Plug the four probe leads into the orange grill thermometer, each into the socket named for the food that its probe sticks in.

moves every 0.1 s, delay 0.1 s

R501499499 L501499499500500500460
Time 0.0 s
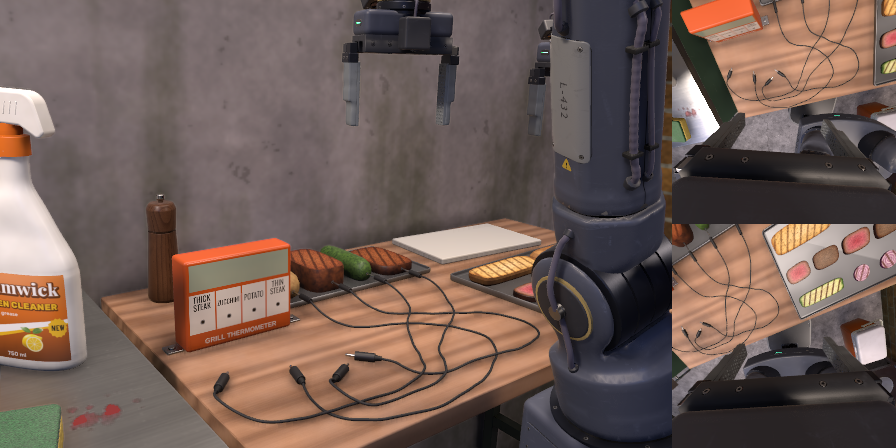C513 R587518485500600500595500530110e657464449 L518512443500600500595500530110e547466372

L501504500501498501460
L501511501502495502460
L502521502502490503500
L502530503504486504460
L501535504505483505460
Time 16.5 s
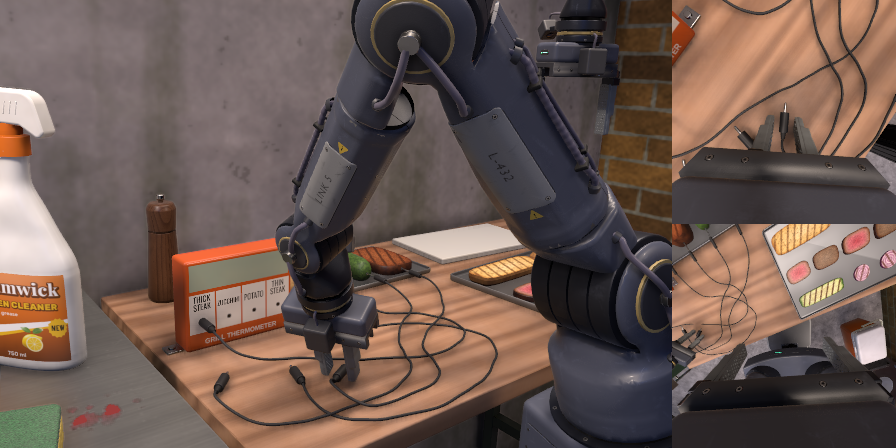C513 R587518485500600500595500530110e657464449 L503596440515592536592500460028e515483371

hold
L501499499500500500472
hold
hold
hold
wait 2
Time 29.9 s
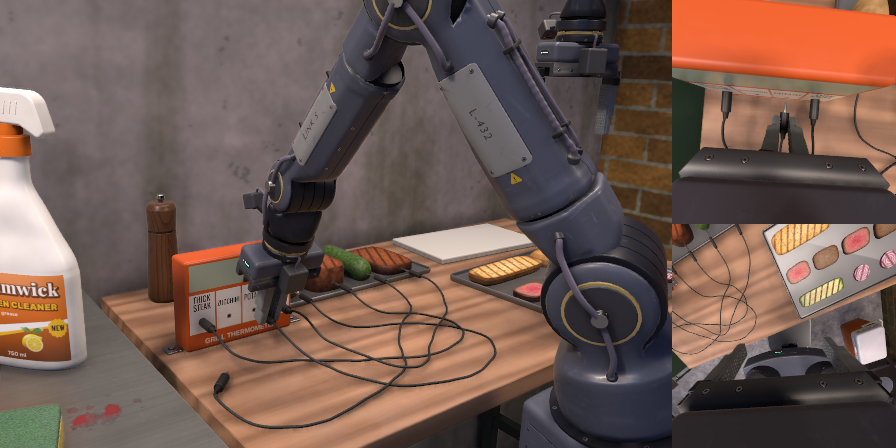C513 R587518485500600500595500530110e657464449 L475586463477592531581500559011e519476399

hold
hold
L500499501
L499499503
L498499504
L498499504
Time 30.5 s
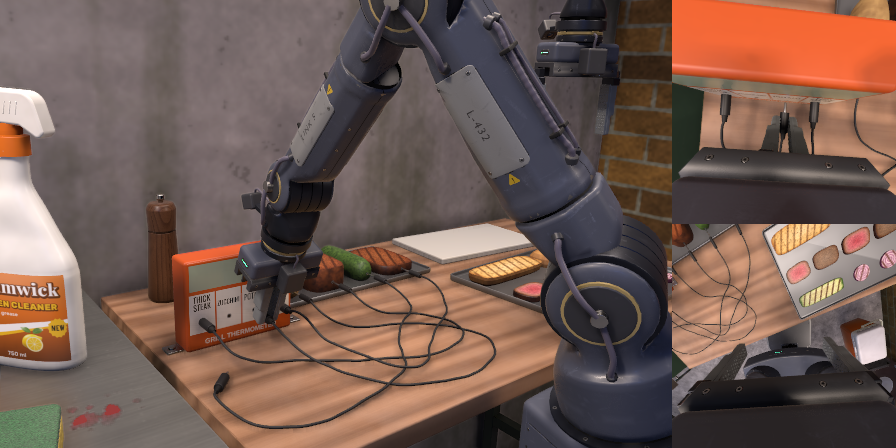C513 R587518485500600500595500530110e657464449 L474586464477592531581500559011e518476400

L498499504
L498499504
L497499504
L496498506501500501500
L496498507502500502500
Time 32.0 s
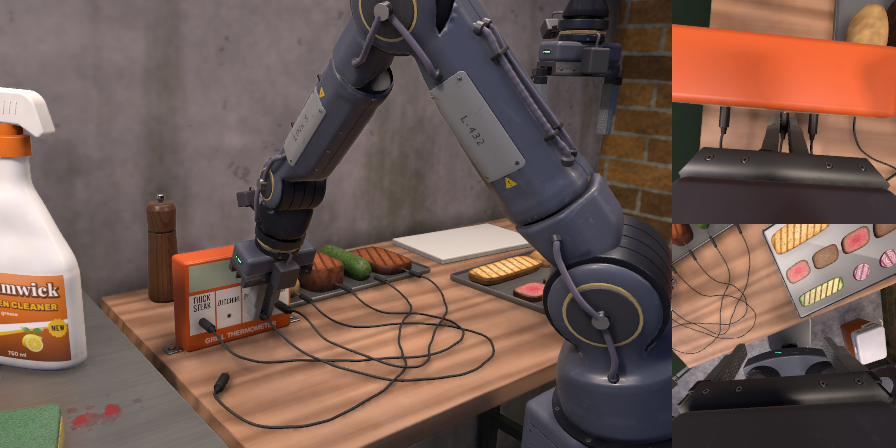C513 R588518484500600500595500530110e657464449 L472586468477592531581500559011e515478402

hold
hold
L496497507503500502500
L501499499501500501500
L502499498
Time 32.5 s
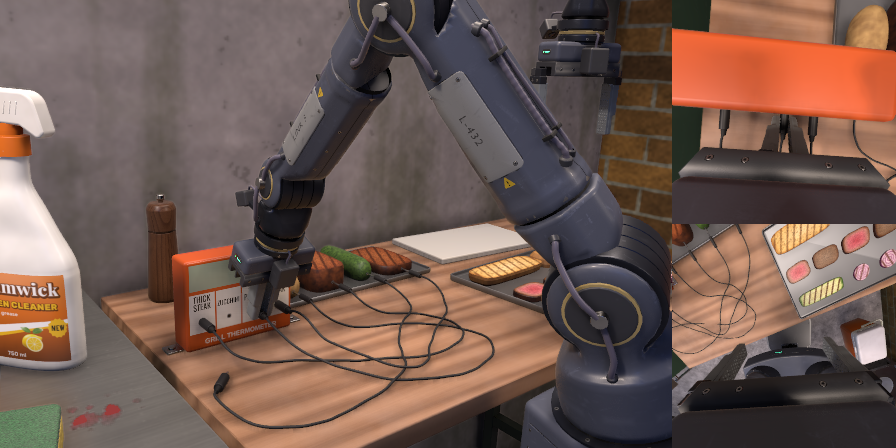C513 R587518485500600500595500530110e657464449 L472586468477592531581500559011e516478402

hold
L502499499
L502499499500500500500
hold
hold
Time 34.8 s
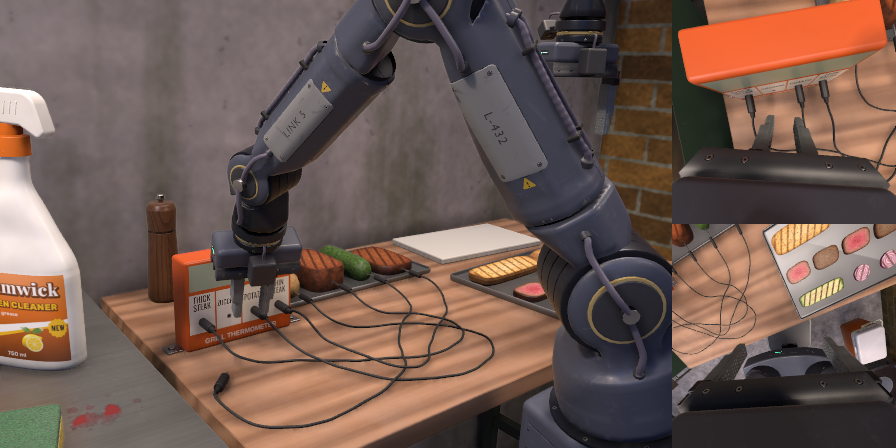C513 R587518485500600500595500530110e657464449 L470580452489592538596500528027e519476386

L495500473500520500500
L495501472500520500500e493508483
L495502473500519501500
L495504474500517501500
L494505475500511500500
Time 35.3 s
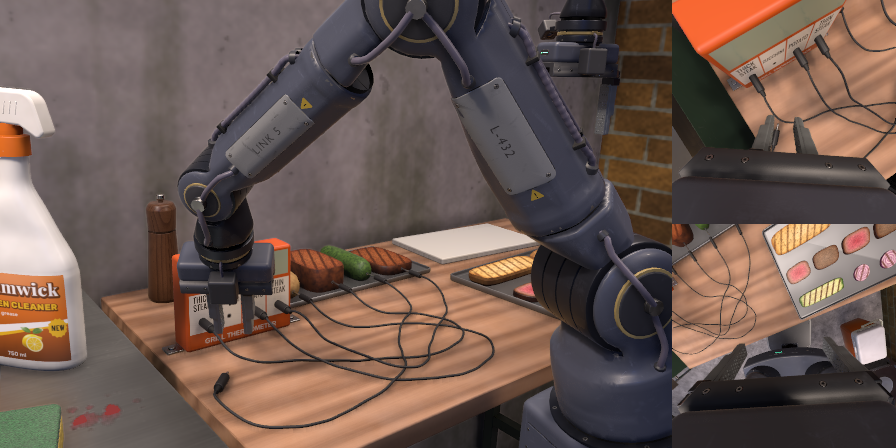C513 R587518485500600500595500530110e657464449 L467581439501592539600500497027e517479380

L494506476
L496505481
L498504487
L499502492
L500501495
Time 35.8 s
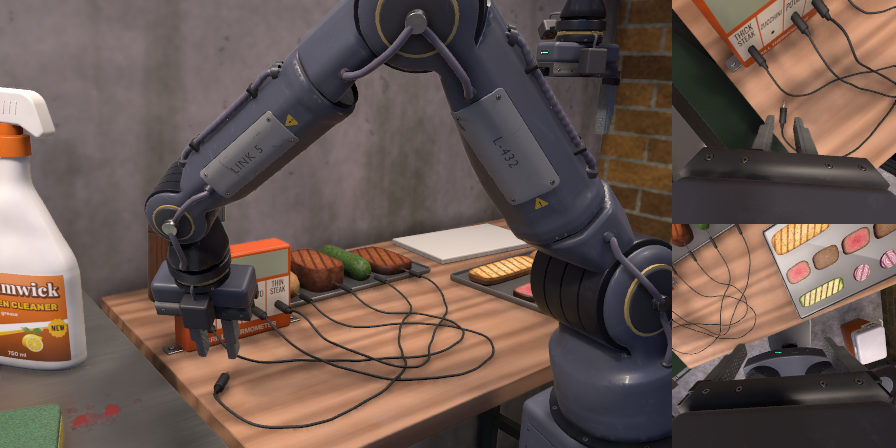C513 R587518485500600500595500530110e657464449 L464584429505592539599500487027e515481376

hold
L501499499
hold
hold
L501502501
L502507503
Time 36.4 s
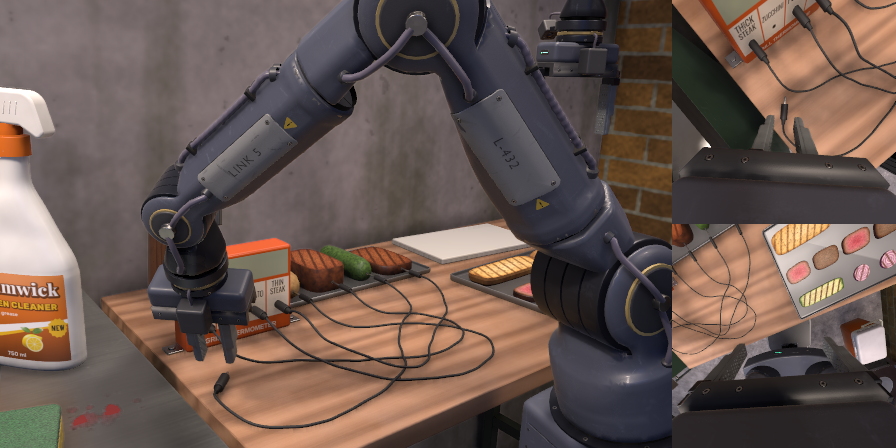C513 R587518485500600500595500530110e657464449 L463584428505592539599500487027e515481376

L502513505
L502518506
L503519506
L502516505
L502512503
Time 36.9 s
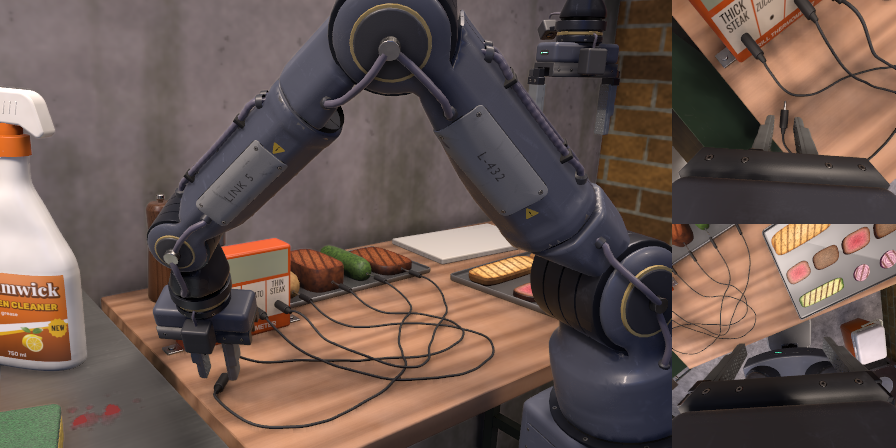C513 R587518485500600500595500530110e657464449 L464593431505592539599500487027e509486376

L501509502
L502505501
hold
hold
L501498499500500501473
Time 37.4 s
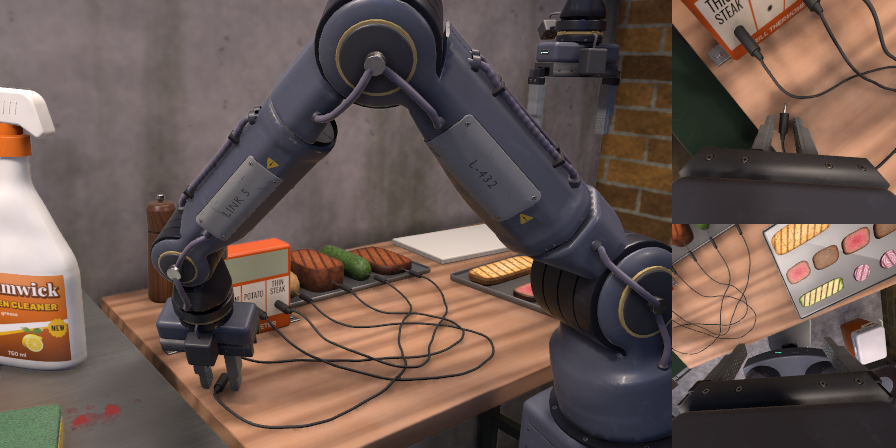C513 R587518485500600500595500530110e657464449 L464596432505592539599500487027e508488376

hold
L501499500500500500500
L501499500
hold
hold
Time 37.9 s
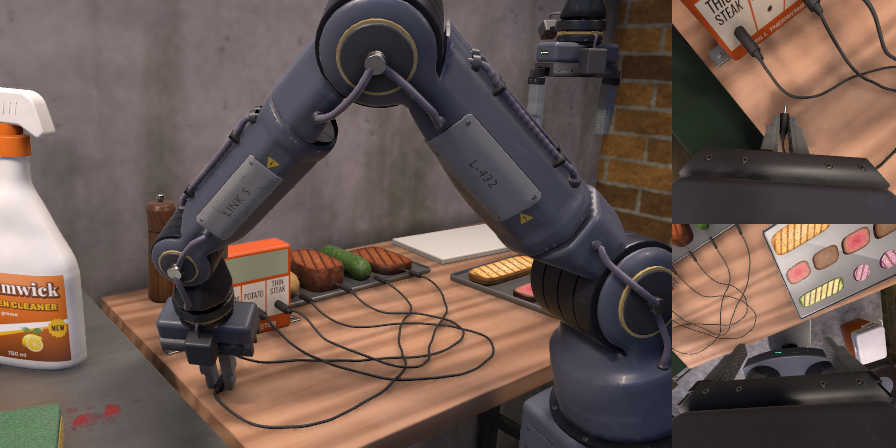C513 R587518485500600500595500530110e657464449 L464596432505592539599500487012e508488376

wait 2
L501491499
L501482500500499500500
L502470503500497500500
L503464508500493500500
L504469513500490500500
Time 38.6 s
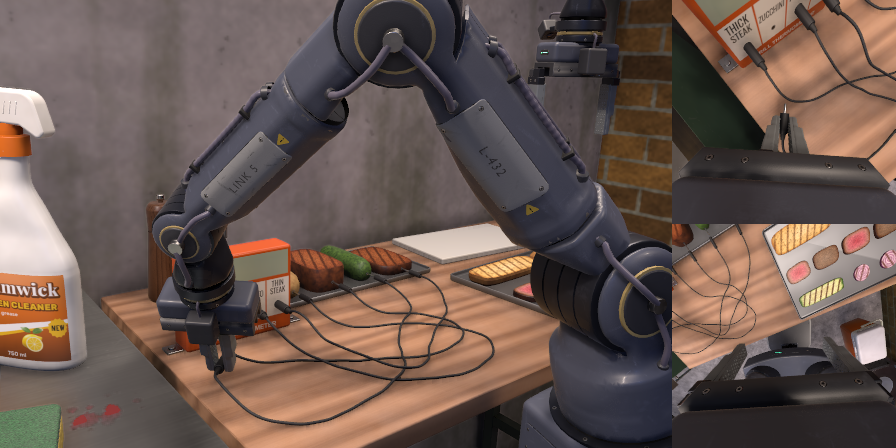C513 R587518485500600500595500530110e657464449 L464586433503592539600500492012e514482378

L505480518500487500500
L504490518500484500500
L504495517501481500500
L504497517501481500500
L504498517500481500500
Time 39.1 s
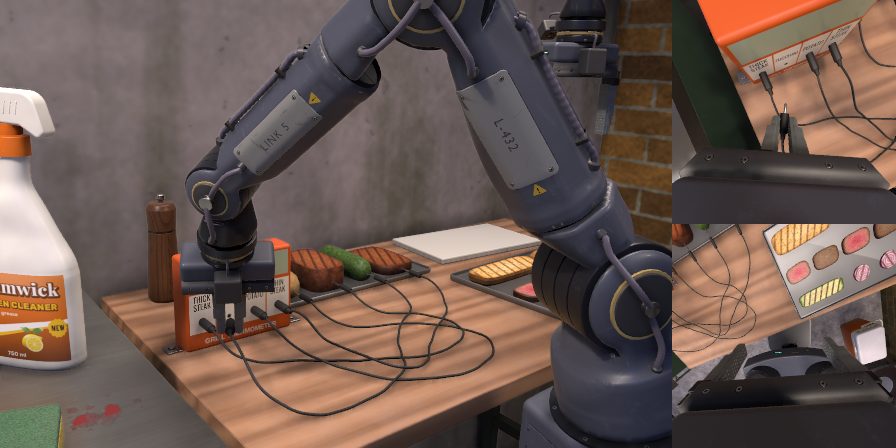C513 R587518485500600500595500530110e657464449 L466580442493592539598500518012e519477382

L505499519500480500500
L505499519500480500500
L505500519500480500500
L503501518500481501500
L501507516500487501500
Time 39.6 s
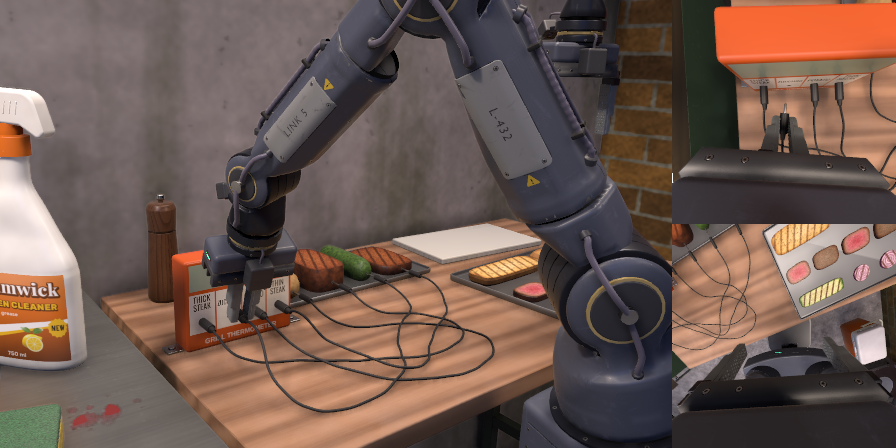C513 R587518485500600500595500530110e657464449 L467581452479592533585500553012e521474391

L499511514500492500500
L498512509
L498509505
L499506502
L500503501
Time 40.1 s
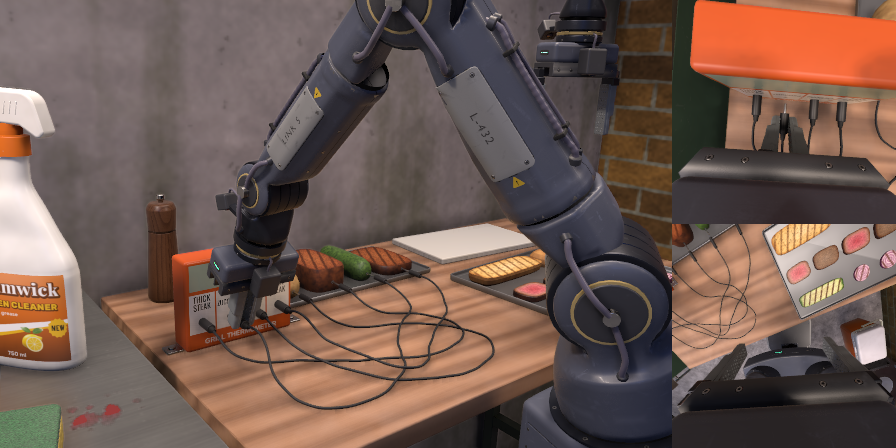C513 R587518485500600500595500530110e657464449 L466586457477592531581500559012e517477396

hold
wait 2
L501499500
L499499502
L498499504
L498499504
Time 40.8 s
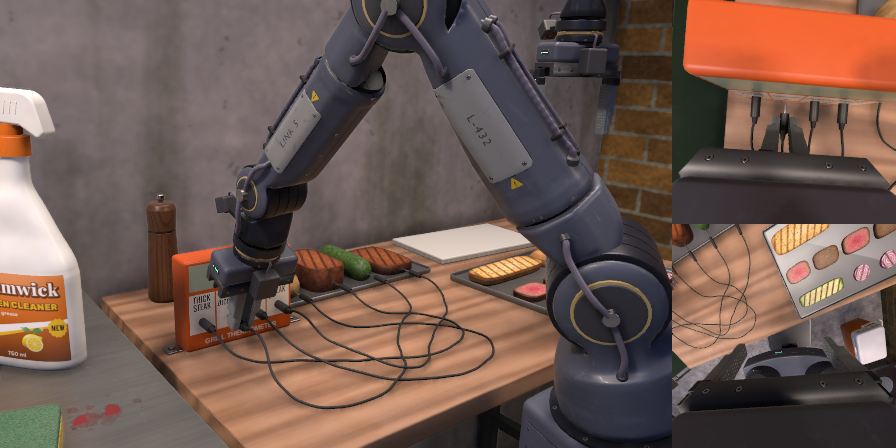C513 R587518485500600500595500530110e657464449 L466586458477592531581500559012e516478397

L498499503
L498499503
L498499504
L497499505501499501500
L496498507
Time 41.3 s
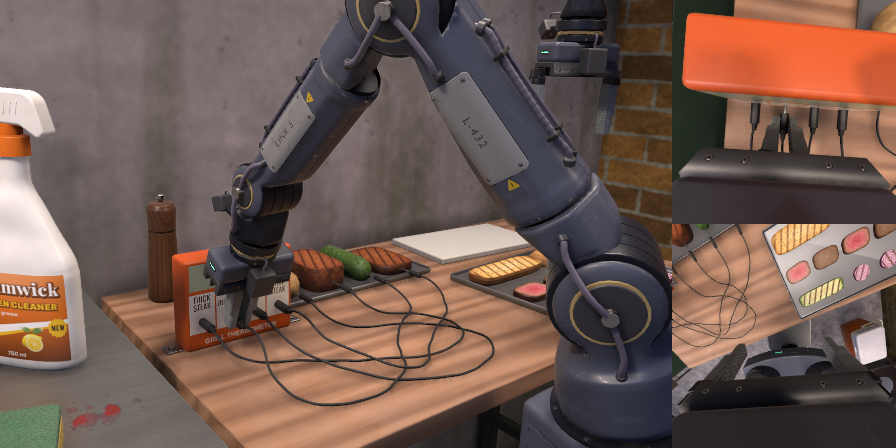C513 R587518485500600500595500530110e657464449 L465586459477592531581500559012e515479398

L495498508502500502500
L494498509503500502500
L494497509504500502500
L493497510
L492496512503500503500
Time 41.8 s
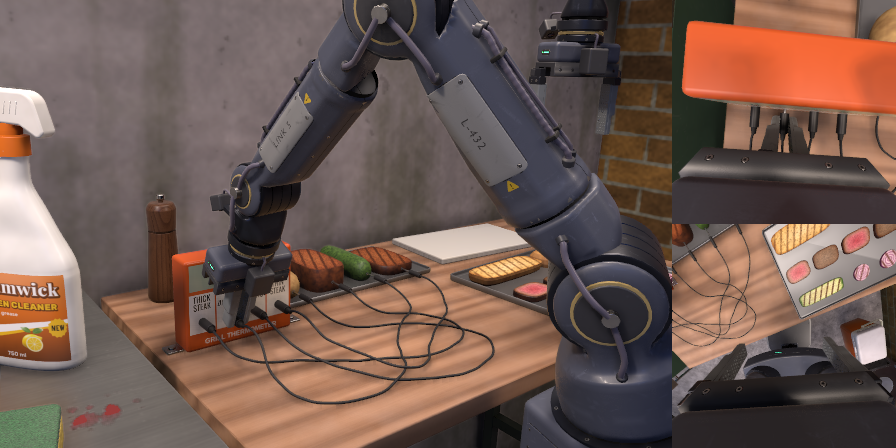C513 R587518485500600500595500530110e657464449 L464586461477592532581500559012e514479398

L491496514504500504500
L490495515
L489495517505500504500
L488495518
L488495517
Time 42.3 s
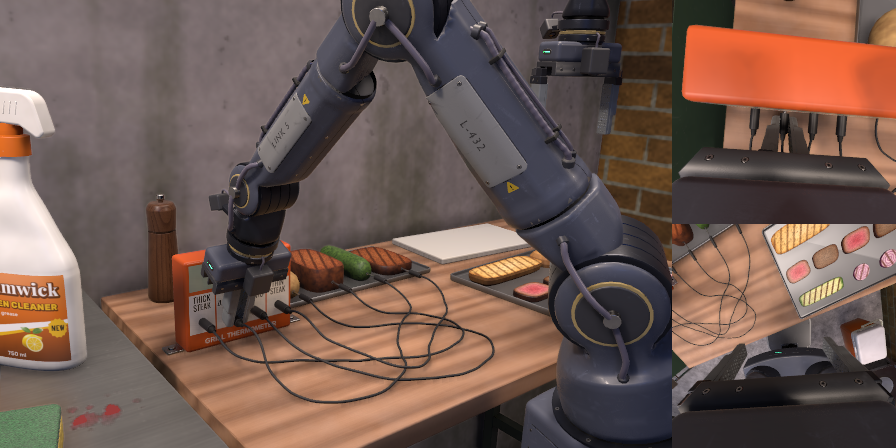C513 R588518484500600500595500530110e657464449 L463586462477592532580500559012e513480399

hold
hold
hold
L496497507503500503500
L501499499501500502500
L502499498500500501500
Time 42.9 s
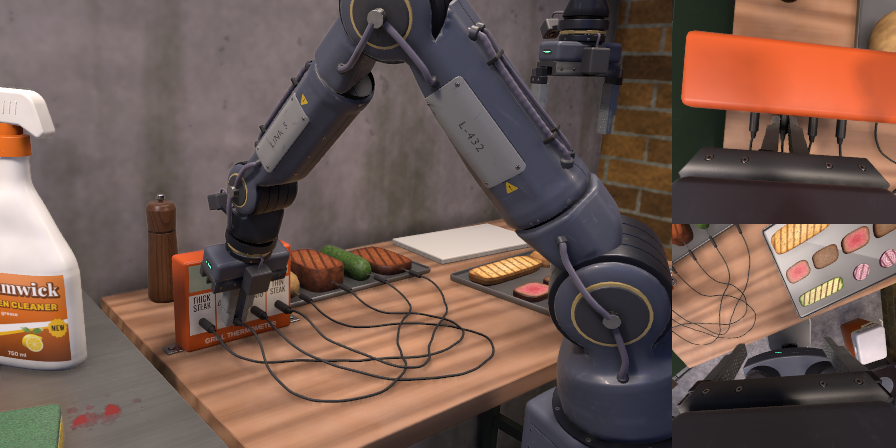C513 R587518485500600500595500530110e657464449 L463586462477592531581500559012e514479399

L502499498
L502499499
hold
hold
L502499499500501500516
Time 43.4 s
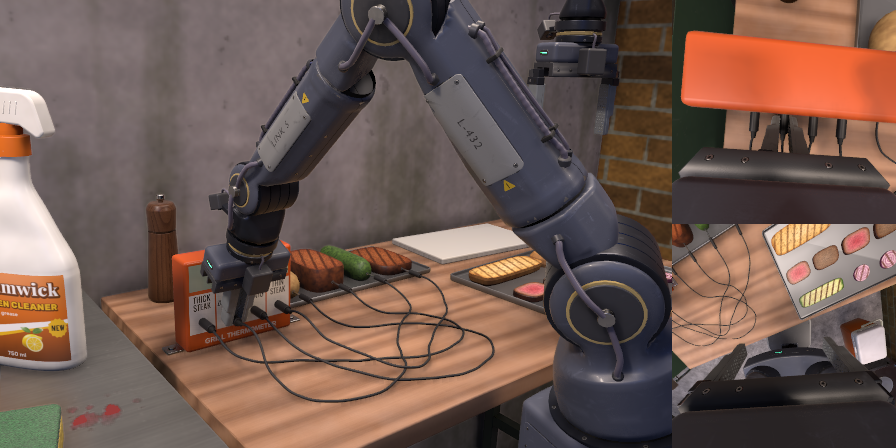C513 R587518485500600500595500530110e657464449 L463586462477592531581500559012e514479399

L502499498
hold
hold
hold
hold
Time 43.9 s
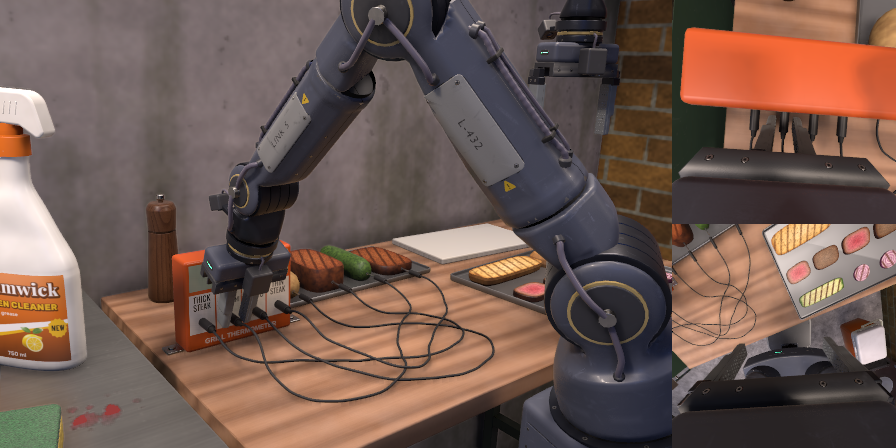C513 R587518485500600500595500530110e657464449 L463587461477592531581500559028e514479398

hold
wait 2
L502493498
L504485496
L507475491
L511468486500499500540
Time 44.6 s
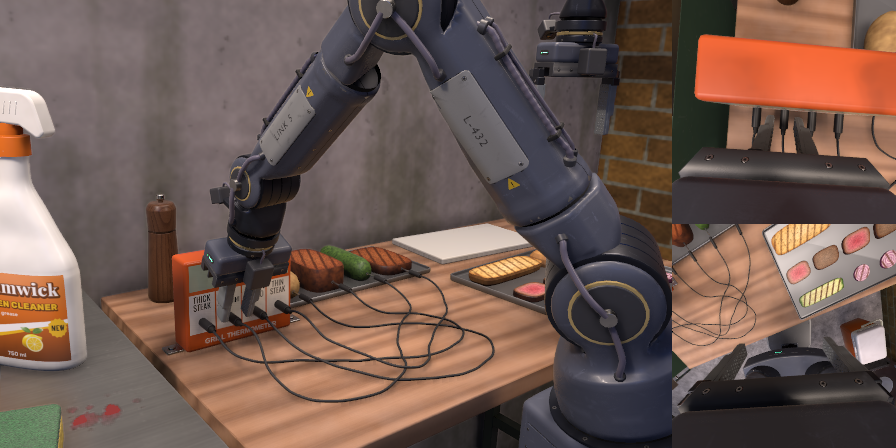C513 R587518485500600500595500530110e657464449 L464583460477592531581500559028e516478397

L518464480500500500540
L523464476500500500540
L527465475500500500540
L526470478500500500540
L521477483500500500540
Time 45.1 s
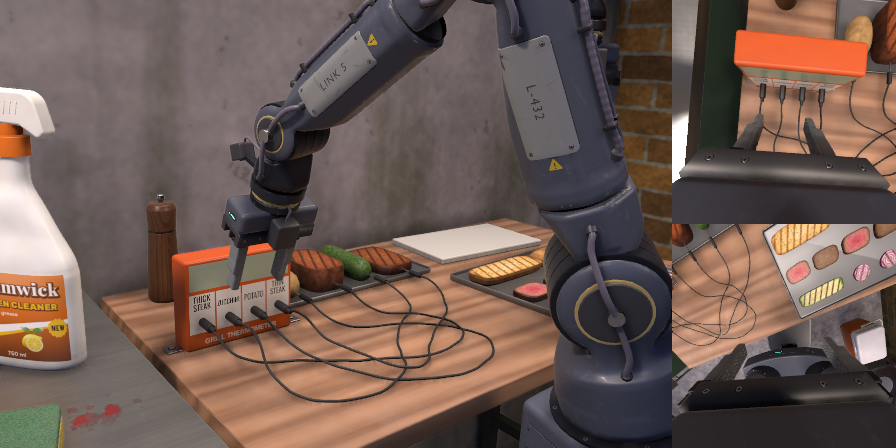C513 R587518485500600500595500530110e657464449 L474565450477592531581500559065e533468389

L513485489500500500538
L507493495
hold
L501499499
hold
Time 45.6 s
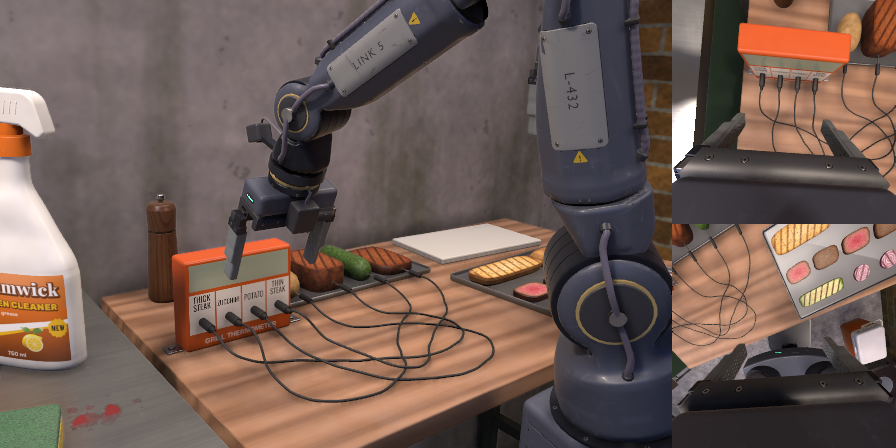C513 R587518485500600500595500530110e657464449 L479560446477592531581500559110e544464385

hold
hold
hold
hold
hold
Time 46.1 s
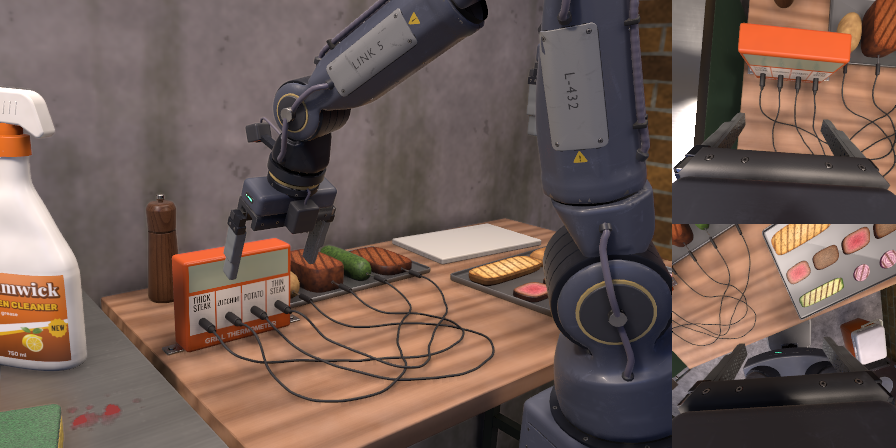C513 R587518485500600500595500530110e657464449 L479560446477592531581500559110e544464385

hold
hold
hold
hold
hold
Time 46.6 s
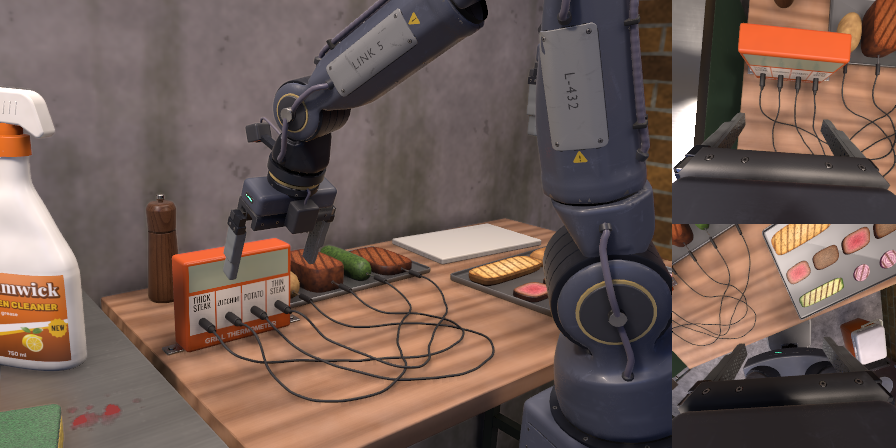C513 R587518485500600500595500530110e657464449 L479560446477592531581500559110e544464385

done
